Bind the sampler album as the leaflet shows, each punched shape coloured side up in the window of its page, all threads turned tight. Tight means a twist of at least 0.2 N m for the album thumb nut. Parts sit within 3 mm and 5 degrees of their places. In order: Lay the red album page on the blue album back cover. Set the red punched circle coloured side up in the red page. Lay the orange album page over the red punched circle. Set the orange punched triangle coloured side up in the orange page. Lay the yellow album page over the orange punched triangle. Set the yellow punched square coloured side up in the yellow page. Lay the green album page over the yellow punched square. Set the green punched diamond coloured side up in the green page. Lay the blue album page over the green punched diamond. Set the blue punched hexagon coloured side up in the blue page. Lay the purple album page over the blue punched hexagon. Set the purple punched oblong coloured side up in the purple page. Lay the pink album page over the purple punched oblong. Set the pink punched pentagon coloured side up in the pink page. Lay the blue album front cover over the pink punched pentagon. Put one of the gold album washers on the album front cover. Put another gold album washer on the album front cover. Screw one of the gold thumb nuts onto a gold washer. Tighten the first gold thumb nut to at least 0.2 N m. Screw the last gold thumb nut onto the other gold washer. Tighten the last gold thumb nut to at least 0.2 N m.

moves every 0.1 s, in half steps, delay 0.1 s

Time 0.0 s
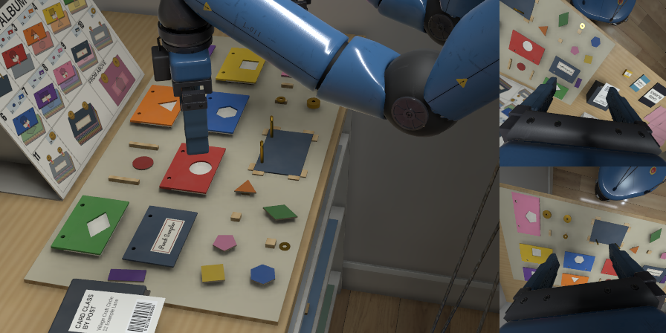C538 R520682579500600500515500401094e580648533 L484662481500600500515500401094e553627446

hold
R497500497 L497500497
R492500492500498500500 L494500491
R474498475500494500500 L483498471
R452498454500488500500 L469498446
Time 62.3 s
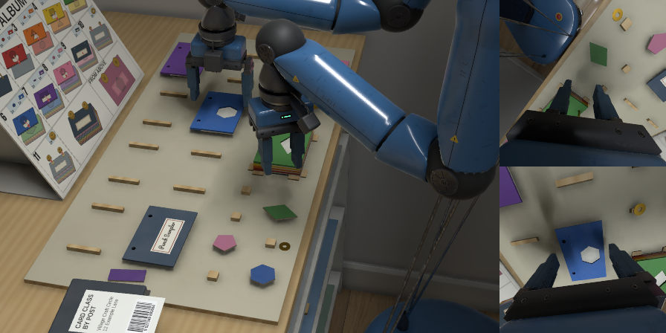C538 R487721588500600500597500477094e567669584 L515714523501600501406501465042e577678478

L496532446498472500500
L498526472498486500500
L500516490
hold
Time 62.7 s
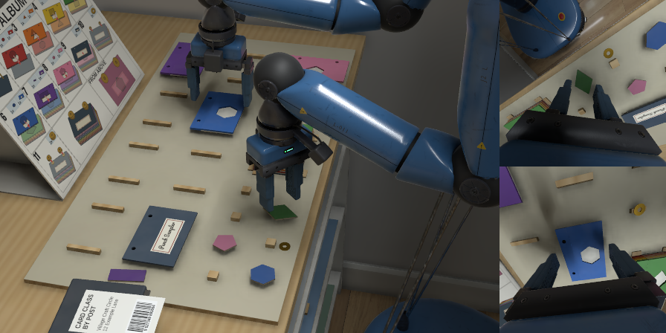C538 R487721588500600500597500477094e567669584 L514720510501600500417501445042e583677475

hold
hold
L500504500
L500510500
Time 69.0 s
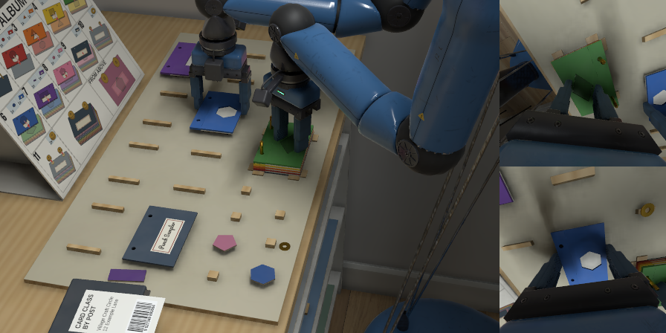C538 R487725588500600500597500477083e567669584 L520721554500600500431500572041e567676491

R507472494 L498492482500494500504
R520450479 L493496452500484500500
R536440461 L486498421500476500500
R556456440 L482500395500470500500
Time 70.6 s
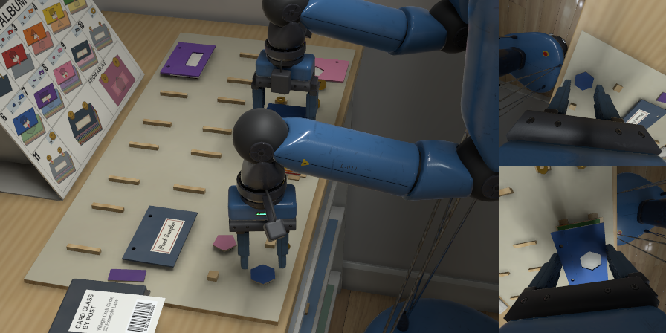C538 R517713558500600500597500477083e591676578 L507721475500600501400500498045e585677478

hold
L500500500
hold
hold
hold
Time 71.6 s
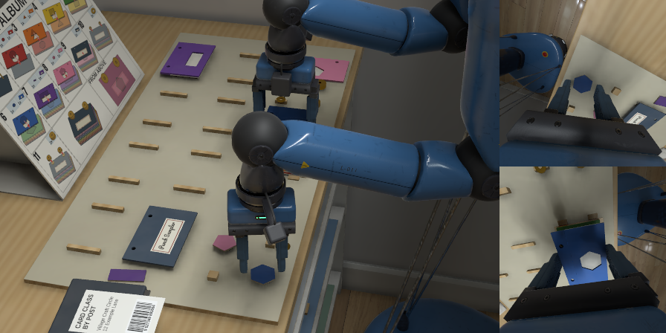C538 R517715558500600500597500477083e592676578 L507721474500600500400500497045e585677478

R500524500 L500510500
R500524500 L502518500
R500520500 L500520500500500500496
R500514500 L500516500
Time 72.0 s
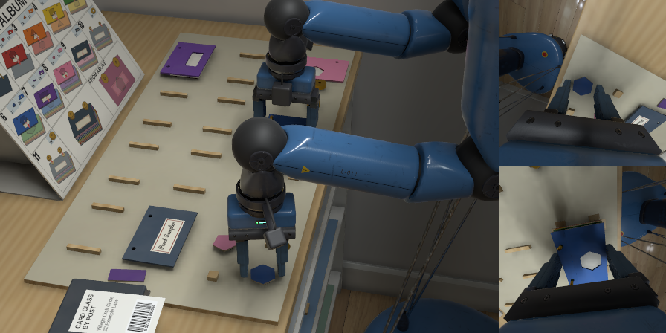C538 R518720558500600500597500477083e593677578 L507724474500600500400500497045e585677478

R500508500 L500510500
hold
R500500500
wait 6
L500500500500500500497
hold
R500500500500500500511
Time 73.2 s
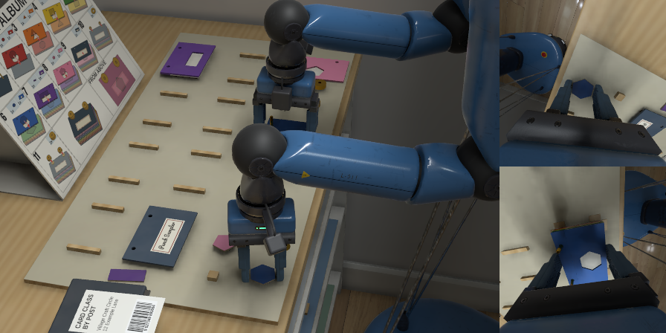C538 R517722558500600500597500477083e594677578 L507726474500600500400500497041e586677478

hold
L500498500500500500495
hold
hold
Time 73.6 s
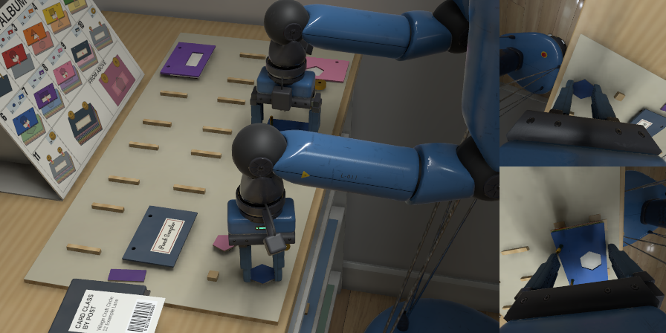C538 R517722558500600500597500477094e594677578 L506726474500600500400500497036e586677478

hold
L500500500500500500496
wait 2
R500494500 L500486502
R500490500 L502474510
R500488502 L508464533500502500500
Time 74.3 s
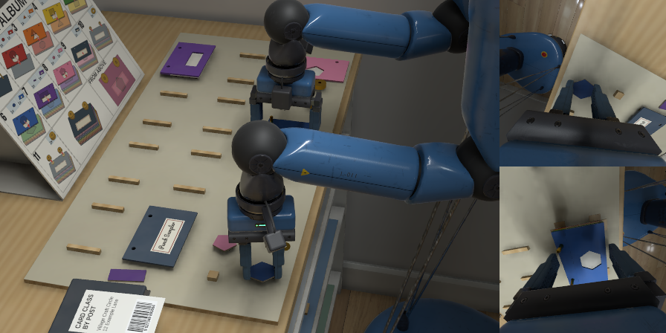C538 R517721558500600500597500477094e594677578 L506724475500600500400500497036e585677478

R497488507 L512464561500506500500
R485492526 L517476592500510500500
R469498550 L521492618500512498500
R452500577 L524500630501512498500
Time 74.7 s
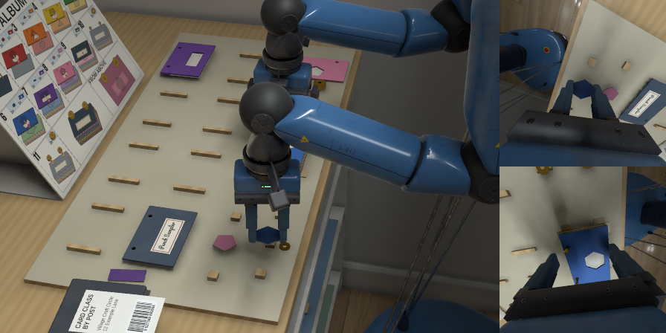C538 R515719562500600500597500477094e592677578 L509718491500600499400500503036e586677476

R438500596502500500500 L523502634502512500500
R431498608 L523502634502512500500
R430498613502500500500 L523500636502512500500
R430500613 L523500636504512499500
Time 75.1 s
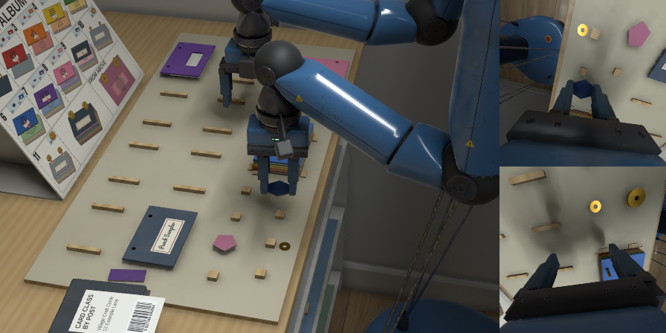C538 R501719583500600500597500477094e582674581 L514718520500600499401500512036e580678476

R430500613502500500500 L524498632504512499500
R430498613 L522498620502512500500
R430498613 L517500601502510500500
R428498613504500501500 L511500567502506500500
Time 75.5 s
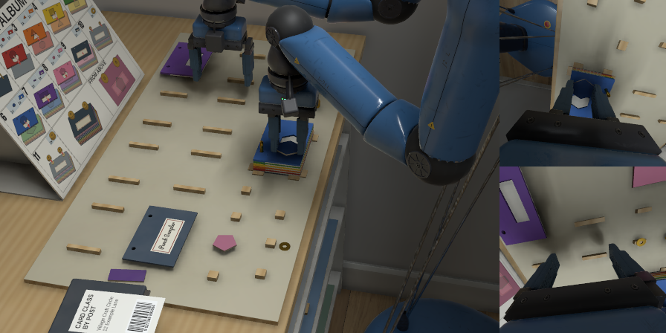C538 R485719607501600500597499477094e565668589 L519718547500600499402500521036e570677486

R431498608 L506500534
R438498596 L503500512
R447500582
R466504555 L500498500500502500500
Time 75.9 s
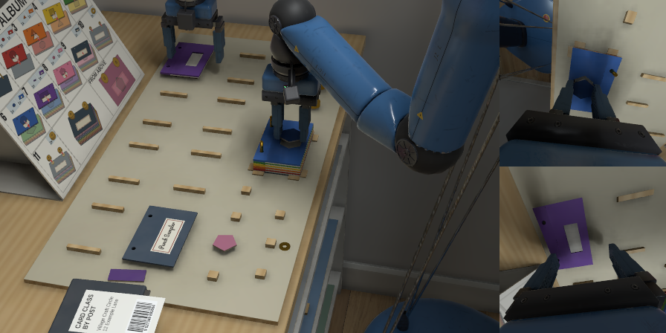C538 R470720632501600502597499477094e543649604 L520718554500600500403500522036e567676491

R482506529
R492506510
hold
hold
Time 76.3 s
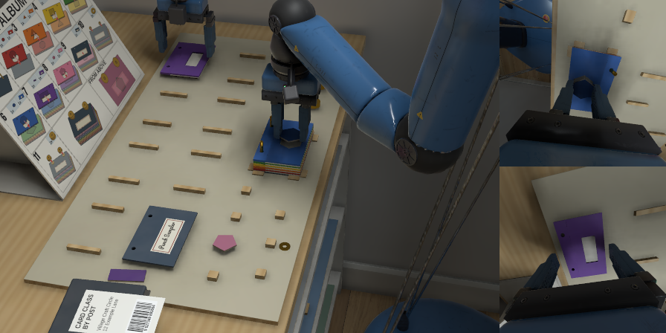C538 R467721636501600502597500477094e540644607 L520718554500600500403500523036e567676492

R500498500500502500500
hold
R500500500
hold
R501504498498498500500 L500504500
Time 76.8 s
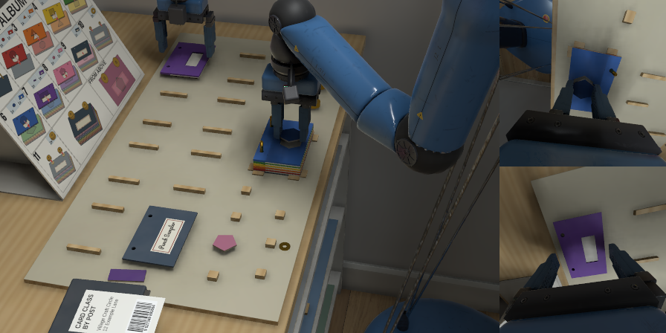C538 R467721635501600502597500476094e539644607 L520718554500600500403500523036e567676492

R504510499 L502510500
R502516500499498502500 L501512498
R502520500499500502494 L500510500
R502516500498500500500 L500506500
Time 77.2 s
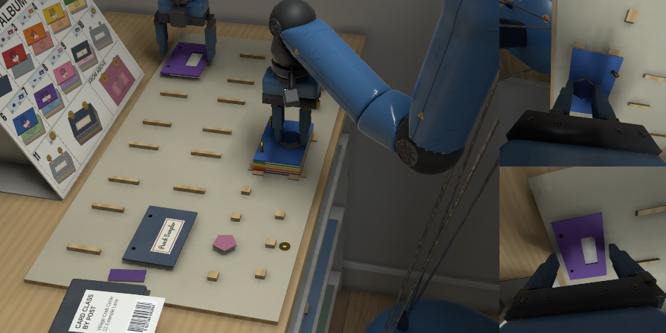C538 R467723635500600501597500478094e540644607 L520720554500600500403500523036e567676491

R500508500 L500502500
L500502500
R500500500
hold
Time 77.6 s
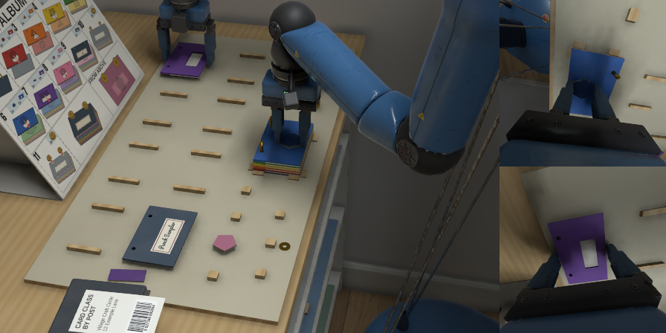C538 R468726635500600500597500478088e539643608 L520721554500600500403500523036e567676491

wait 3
R500500500500500500497
hold
L500498500500500500510
L500498500500500500508
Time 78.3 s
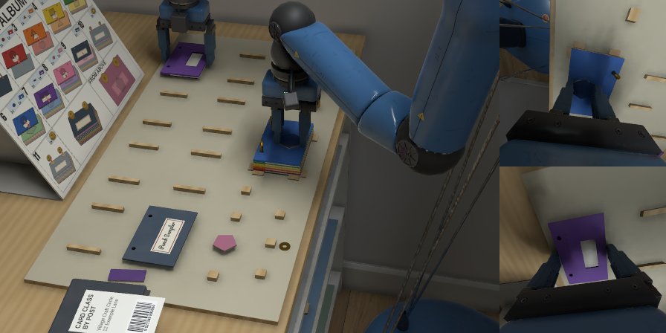C538 R467726635500600500597500478088e539642608 L520721554500600500403500523036e567676491

R500500500500500500492
hold
hold
hold
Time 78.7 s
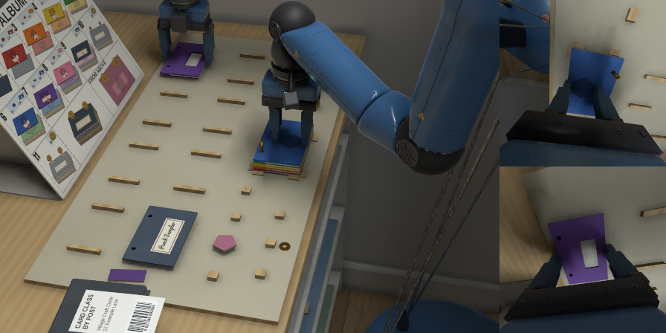C538 R467726635500600500597500478083e538642608 L520721554500600500403500523044e567676491

hold
R502500500500500500490
hold
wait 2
R501486498 L500488500
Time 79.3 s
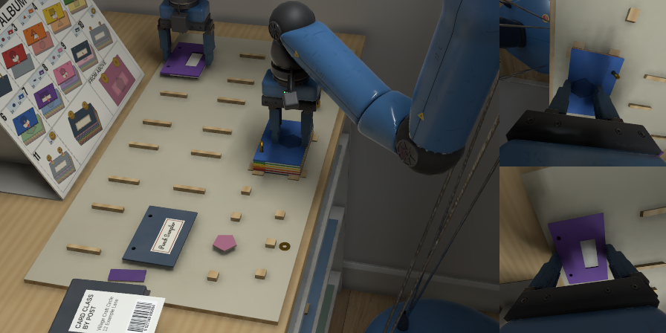C538 R468726635500600500597500478083e539643608 L520721554500600500403500523044e567676491

R504470493 L500476498
R513456476 L497470495
R524446460 L494472491
R538454436 L480478476500498500520
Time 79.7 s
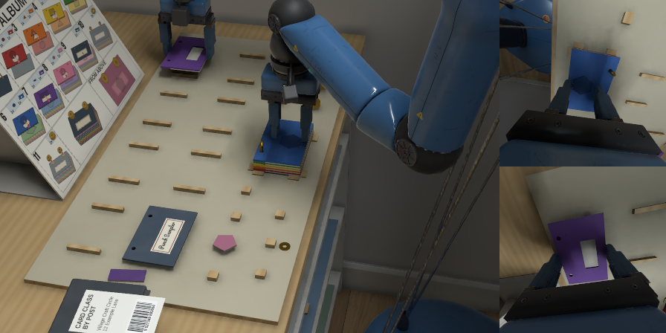C538 R469720633500600500597500477083e543648605 L519716553500600500403500523044e567676492

R553474410 L458490450500496498500
R565492389 L437498424500496500500
R567498382 L421500407500494500500
R569502381 L413500399500494500500
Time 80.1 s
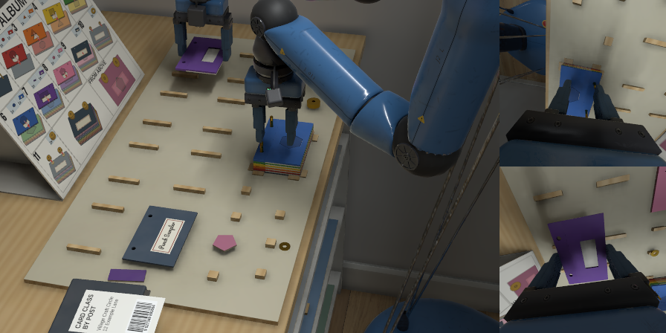C538 R480713615499600501597501478083e557663595 L511714543500600500402500521049e566676489

R569502383 L411500398500494500500
R569502383 L411500398499494502500
R569502381 L410498396499494502500
R569502381 L410500396498492500500
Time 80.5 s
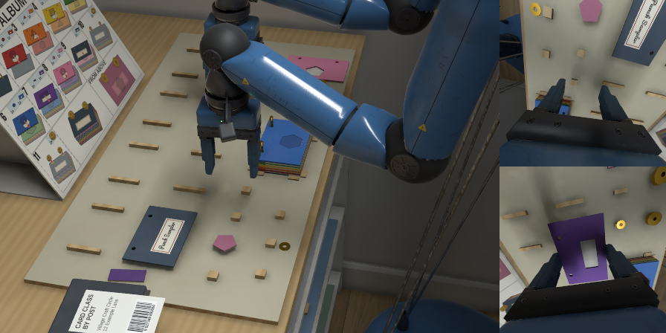C538 R495713590499600501597501478083e573672584 L492714521501600501401500516064e561676486

R569500381 L408500396498492500500
R565502391 L410500396499494502500
R558502403 L410498396499494502500
R543500427 L414508403499494502500
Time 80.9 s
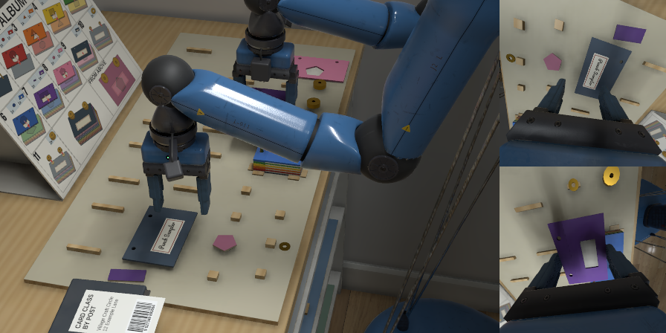C538 R510713565499600501597501478083e587676578 L473714498501600501401501511064e549673483

R523500458 L425526417498494500500
R510502481 L444534437
L467528463499498502500
L484518485
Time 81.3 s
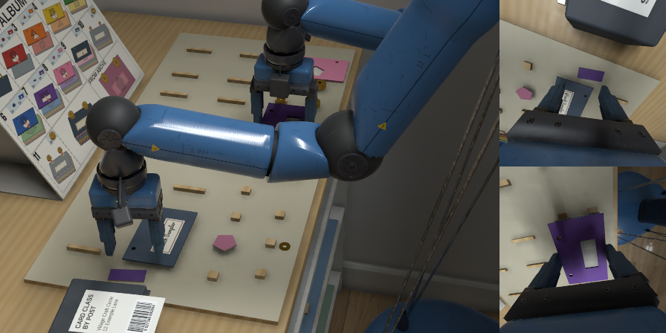C538 R517713555500600500597500478083e590676577 L457719479501600500400501507064e536668478

R502498500
L500500500
hold
hold
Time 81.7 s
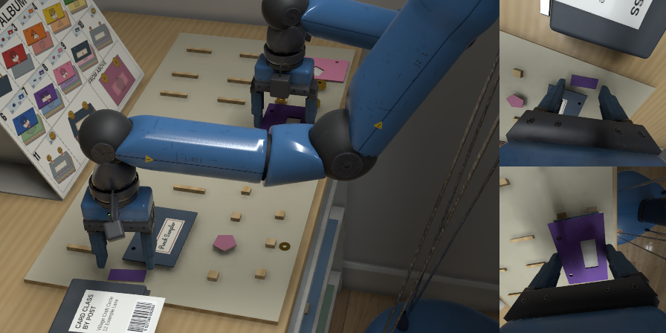C538 R517713555500600500597500478083e590676577 L455721477500600500400500507064e535667477

R500504500
R500506500 L500500500
R500510500
R500512500 L500500500
